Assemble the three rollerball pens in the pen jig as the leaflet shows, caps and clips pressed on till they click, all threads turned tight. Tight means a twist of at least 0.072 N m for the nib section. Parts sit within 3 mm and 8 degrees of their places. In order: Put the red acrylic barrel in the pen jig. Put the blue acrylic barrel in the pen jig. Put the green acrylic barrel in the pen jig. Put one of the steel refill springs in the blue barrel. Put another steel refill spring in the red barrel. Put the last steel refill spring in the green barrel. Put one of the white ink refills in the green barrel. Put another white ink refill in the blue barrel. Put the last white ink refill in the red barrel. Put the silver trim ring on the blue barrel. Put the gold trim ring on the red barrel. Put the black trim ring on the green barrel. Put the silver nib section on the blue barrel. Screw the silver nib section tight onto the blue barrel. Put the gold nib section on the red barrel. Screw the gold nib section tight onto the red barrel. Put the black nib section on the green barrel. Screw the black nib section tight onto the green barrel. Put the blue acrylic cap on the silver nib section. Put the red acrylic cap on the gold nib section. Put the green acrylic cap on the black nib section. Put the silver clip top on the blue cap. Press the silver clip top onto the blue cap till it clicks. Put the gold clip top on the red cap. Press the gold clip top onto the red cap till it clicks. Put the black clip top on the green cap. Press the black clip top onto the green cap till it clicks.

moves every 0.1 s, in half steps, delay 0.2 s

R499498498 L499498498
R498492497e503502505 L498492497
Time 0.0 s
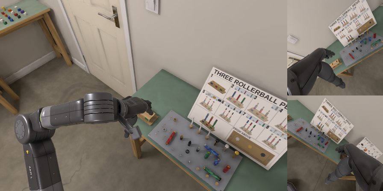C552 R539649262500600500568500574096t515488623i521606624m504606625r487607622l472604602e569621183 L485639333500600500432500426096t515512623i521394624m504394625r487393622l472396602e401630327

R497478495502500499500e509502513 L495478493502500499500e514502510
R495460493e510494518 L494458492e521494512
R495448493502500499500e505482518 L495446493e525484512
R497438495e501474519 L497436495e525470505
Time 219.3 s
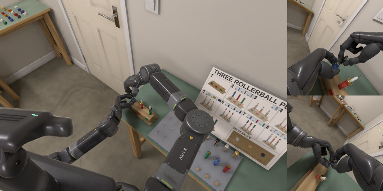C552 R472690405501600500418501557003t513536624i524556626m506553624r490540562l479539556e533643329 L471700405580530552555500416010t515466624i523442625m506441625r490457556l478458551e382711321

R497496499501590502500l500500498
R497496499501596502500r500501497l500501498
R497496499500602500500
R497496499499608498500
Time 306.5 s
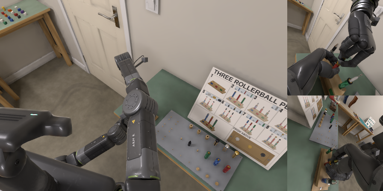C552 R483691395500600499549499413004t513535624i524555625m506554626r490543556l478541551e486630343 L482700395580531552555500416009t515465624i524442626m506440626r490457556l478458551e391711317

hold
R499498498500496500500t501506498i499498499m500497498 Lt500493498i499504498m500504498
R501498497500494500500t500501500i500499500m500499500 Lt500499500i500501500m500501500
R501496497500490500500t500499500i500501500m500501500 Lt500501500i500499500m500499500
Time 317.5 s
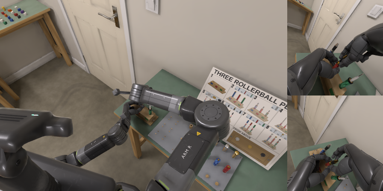C552 R484692395500600500513500599021t515528624i524565625m506565625r490540566l478539559e541622323 L483701395580531552555500416008t515465624i525443625m506441625r490460561l479461555e390711318

Rt500502500i500497500m500497500 Lr500499498l500499498
R495498496t500505500i500495500m500495500
R495496493i500495500m500495500
R495496493t500504500i500494500m500495500 Lt503473488r500499499l500499499
R498496497t500504500i500494500m500495500
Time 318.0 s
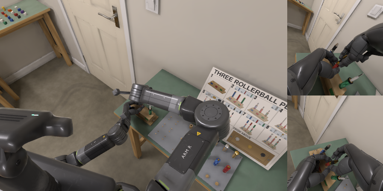C552 R484692395500600500513500599017t515530624i524563626m506563625r490540566l478539559e541622323 L483701395580531552555500416008t515465624i525443625m506441625r490459558l478459552e390711318

Rt500504500i500494500m500495500
Rt500499500i500494500m500495500 Lr499499499
Ri499499500m500495500
R497498499500508500500t501505499i499496499m500498499
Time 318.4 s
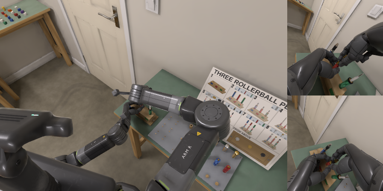C552 R483692395500600500513500599007t514534625i524557626m506557625r490540566l478539559e541622323 L483701395580531552555500416008t516465624i525443625m506441625r490459557l478459552e390711318

R496500498500544500500t502515496i498494497m499496497r500500498l501500499e471494522
R496500498500584500500t503522493i498490496m499493496r500500497l501500497
R497498499500610500500t502518494i498491496m499494496
R497498499499618498500t504518493m500492496r500500497e415514556
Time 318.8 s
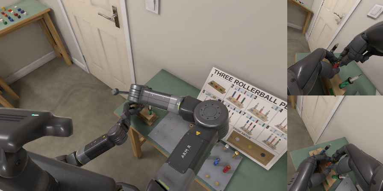C552 R483692395500600500522500597005t514534624i524554626m506554625r490540566l478539559e539622325 L483701395579531552555500416008t515465624i525443625m506441625r490458556l478458552e390711318

R500498500499618498500t506520493i497490496m500491495r500500497l501500498
R499498498499620498500t507520492l501500498e406520547
R499498498499620498500t509520492m499488494r500500497l500500498
R498498497499612498500t511520493l500500498e415524532
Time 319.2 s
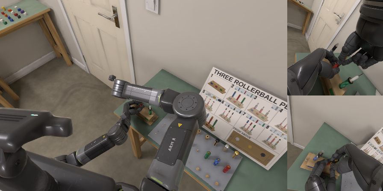C552 R483692395499600500583501556002t510537623i525553625m507555625r490540562l479539556e524624335 L483701395580531552554500416008t515465624i525443625m506441625r490458556l478458552e390711318

R498498497499574498500t513513496i498497499m498489495r500501497l500500498
Rt515513497l500501498
R499496496500506500500t516515495i498496498m498488494l500501498
Rt514518494i498494497m499487493r499501499
